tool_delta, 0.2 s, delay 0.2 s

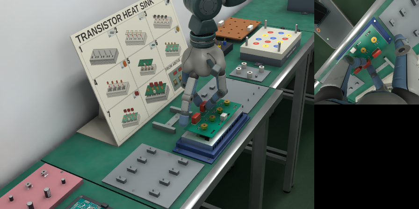R 82 568 947, 1 100 0, -84 0 55, 8, tips 0 -14 157, 102 0 153, 0 13 157, -102 0 153. Camera 659, -3 51 86, 100 6 0

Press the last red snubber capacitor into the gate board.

R499499502500500500492t500503498i500500500m500494497r500500500
